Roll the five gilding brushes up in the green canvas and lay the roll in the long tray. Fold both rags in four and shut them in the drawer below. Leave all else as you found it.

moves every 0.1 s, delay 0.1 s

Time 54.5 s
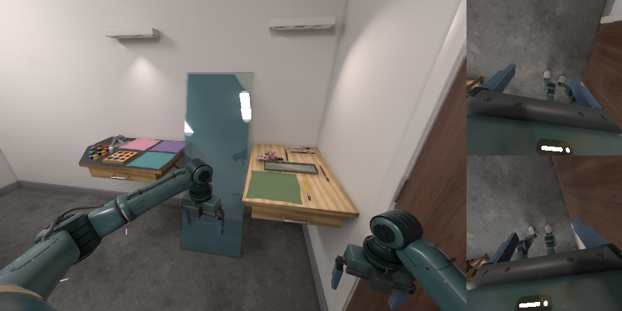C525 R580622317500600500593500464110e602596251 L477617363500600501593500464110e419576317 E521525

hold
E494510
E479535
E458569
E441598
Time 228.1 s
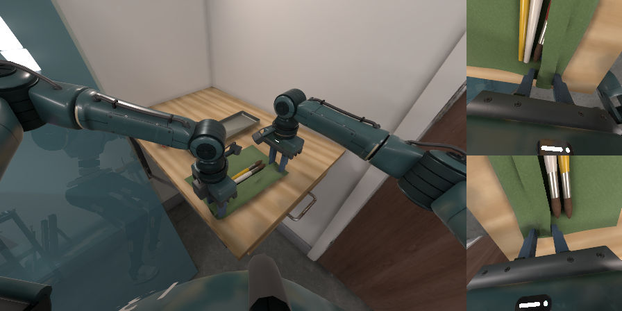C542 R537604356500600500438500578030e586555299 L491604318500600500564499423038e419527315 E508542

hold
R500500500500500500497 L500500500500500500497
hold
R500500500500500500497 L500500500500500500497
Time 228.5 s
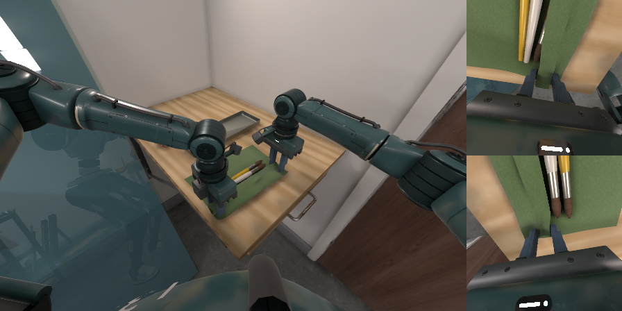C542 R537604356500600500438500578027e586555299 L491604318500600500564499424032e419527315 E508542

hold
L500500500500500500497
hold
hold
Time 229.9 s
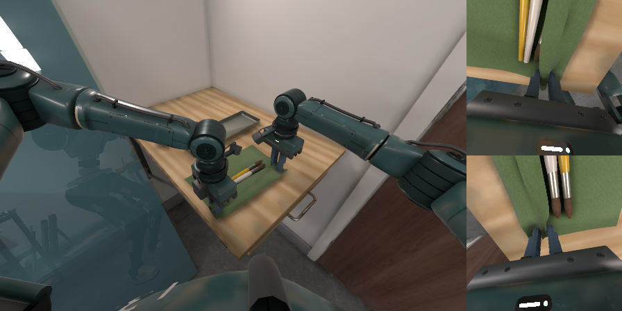C542 R537604356500600500438500578015e586555299 L491604318500600500565499424017e419527315 E508542

hold
hold
hold
hold
R500500500
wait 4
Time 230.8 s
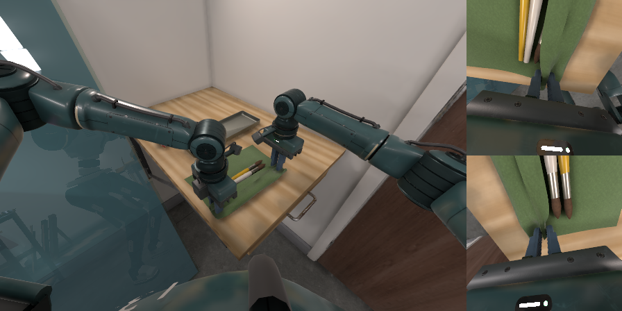C542 R537604356500600500438500578012e586555299 L491604318500600500564499424014e419527315 E508542

R500500500501500500497 L500500500500500500497
hold
L500500500500500500497
R500501500500500500497 L500500500500500500497
hold
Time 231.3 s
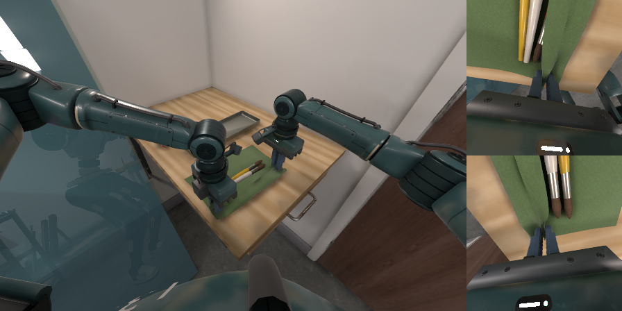C542 R537604356500600501438499578005e586555299 L491604318500600500564499424007e419527315 E508542

R500501500499500500504
R500500500499500500497 L500500500500500500497
R499500500500500500497
hold
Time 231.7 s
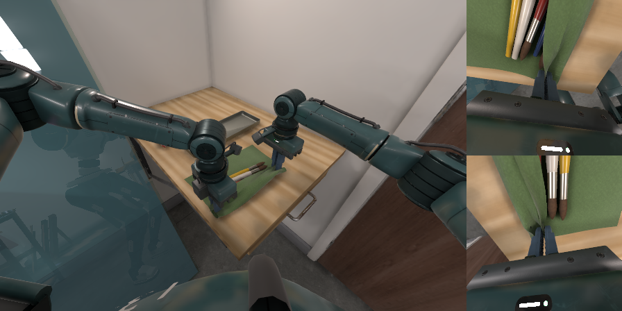C542 R537605356500600500438500578003e586555299 L491603318501600500564499424002e419527315 E508542

hold
hold
R500500500500500500506
hold
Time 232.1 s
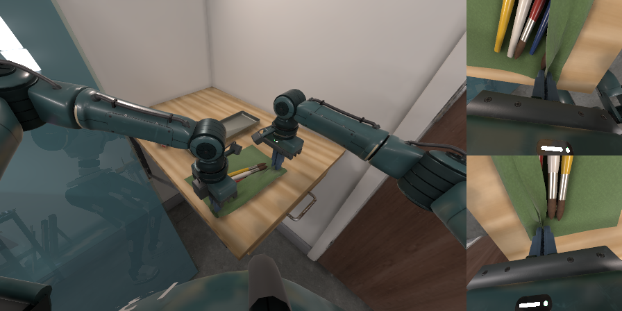C542 R537605356500600500438500578004e586556299 L491603318501600500564499424002e419527315 E508542

R500500500500500500506
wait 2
R501496500 L500497500
R501491499 L500492499500500501500
R502485498e505489500 L501487498
R503482497e505489500 L504483496
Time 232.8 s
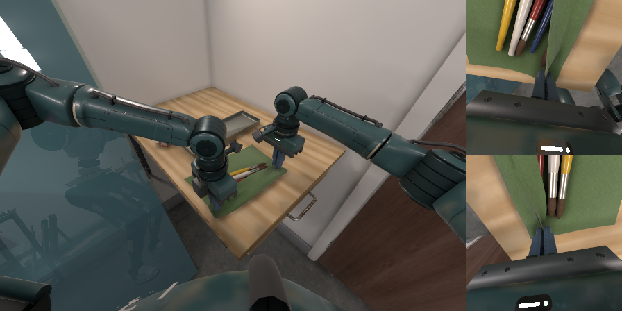C542 R538601355500600500438500578004e587554299 L491600317500600500564500424002e419526315 E508542

R506483494500499500500e508491499 L508484492500499500500
R509487491499498501500e512496496 L511488489
R513488489499498500500 L513490487500499501500
R513490488500498500500 L513491486
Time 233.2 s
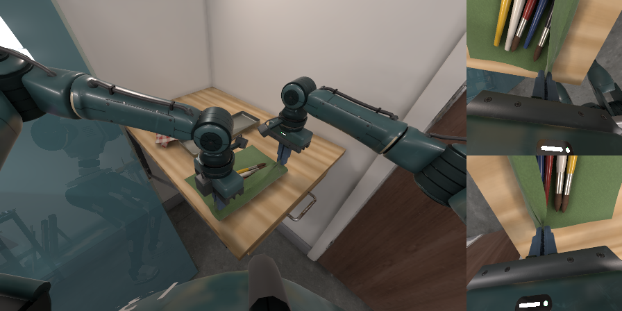C542 R541595352500600500436500577004e592551298 L495595313499600500565500424002e423522315 E508542

R512496487500498500500 L513497485500499500500
R513502486499498500500 L514502485
R514505486499498500500 L514505485500499500500
R514505486500498500500 L514505485500499500500
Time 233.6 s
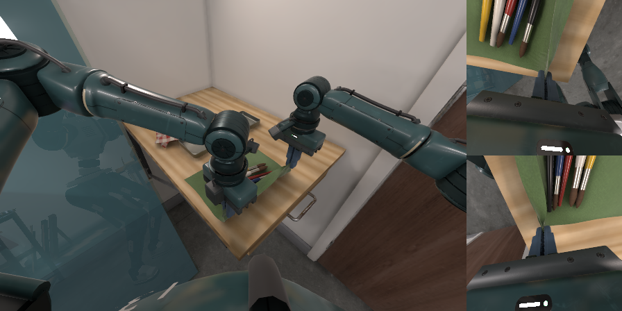C542 R547595346500600500434500575004e599552294 L501595307499600500566501425002e430522317 E508542

R513506486 L514506485
R513508487500499500500 L513507485500499499500
R512509487 L512509486
R511510488 L511511487
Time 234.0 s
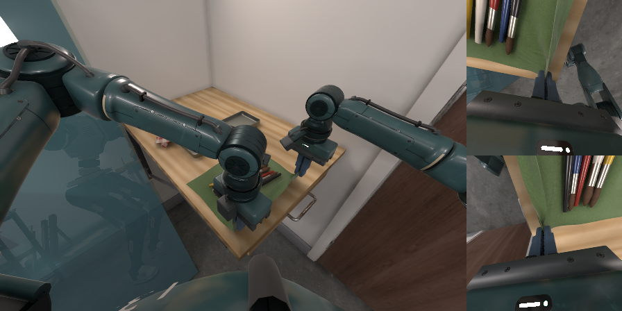C542 R552598341500600500433500574004e605554289 L507598301500600500567500426002e437523319 E508542

R509509490 L510510489
R507507493 L507507493
L503503496
R501501498 L501501499e504497499
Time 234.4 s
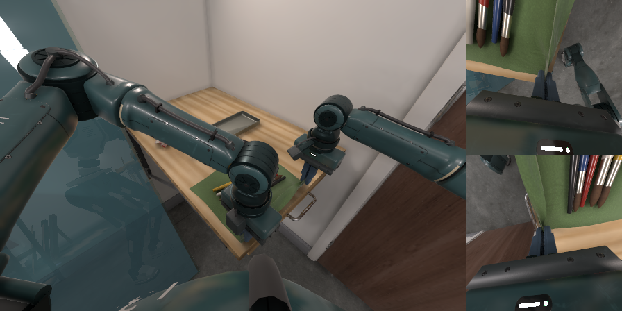C542 R555601338500600500433500574004e608556286 L510601297500600500567500426002e441525320 E508542

hold
R500500500 L500500500
hold
hold
hold
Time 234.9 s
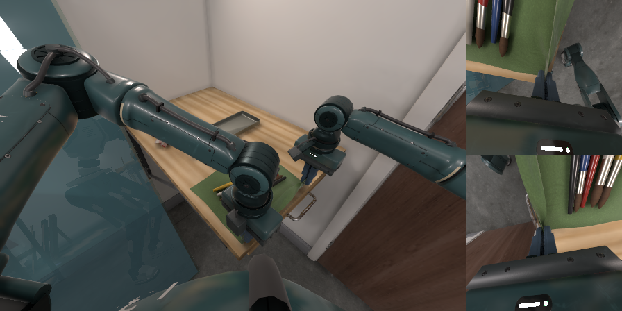C542 R555601338500600500433500574004e609556286 L510601297500600500567500426002e442524319 E508542

R501501499 L501501499
R502502498 L502502498
R503504497 L503504496
R504505496 L503505496
R503505497 L503505496
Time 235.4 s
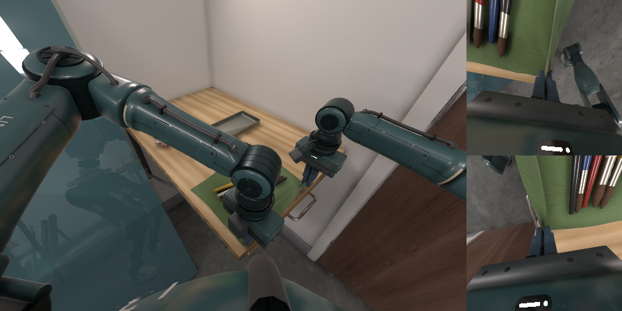C542 R556602336500600500433500574004e610556285 L511602296500600500567500426002e443525320 E508542

R502503498 L503503497
R501502499
hold
L500501500
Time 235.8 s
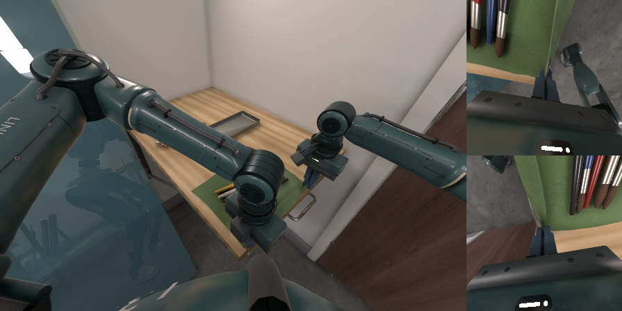C542 R557603336500600500433500574004e610557284 L512603295500600500567500426002e444525320 E508542

hold
R500500500500500499522 L500501500499500500524
hold
L500500500500500500500
hold
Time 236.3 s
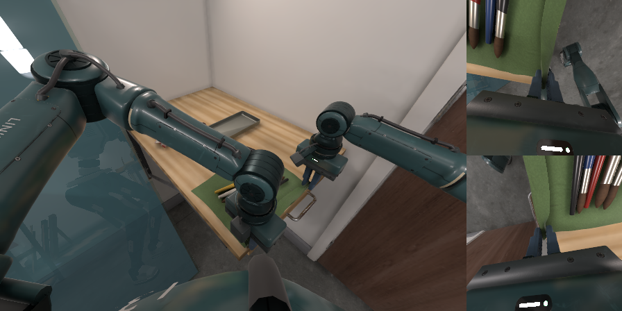C542 R557603336501600500433500574020e610557284 L512603295500600499567499426020e444525320 E508542

hold
hold
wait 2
R502496498 L502495498
R503491496500500501504 L504488496500500500504
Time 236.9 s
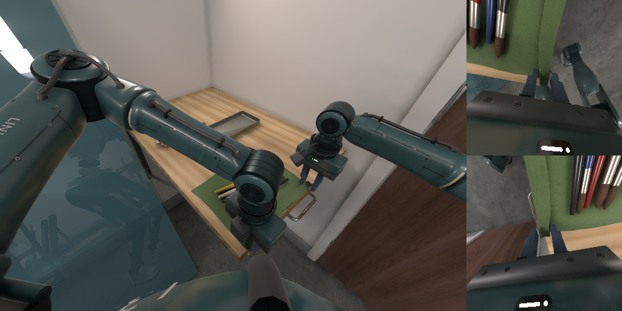C542 R557603335501600500433500574026e610557284 L512602295500600499567500426026e445525320 E508542

R505484496 L505480496
R505480497 L504475499501500500503
R504478500 L502474505
R502478503 L499477511500500500503
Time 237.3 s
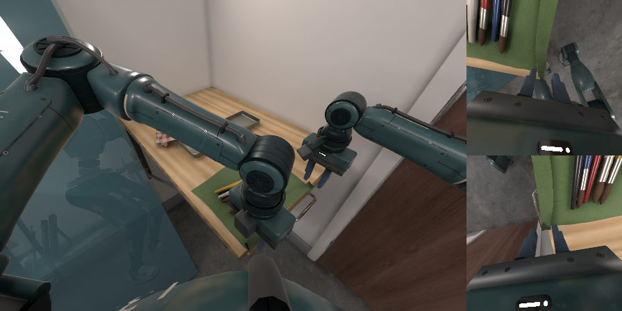C542 R559595334500600500433500574030e612554284 L513593295500600501567500426031e445520319 E508542

R500480508 L498484519
R498484512 L497491526500500500503
R496489517 L496494530
R495491520 L496494530500500500504e489499499
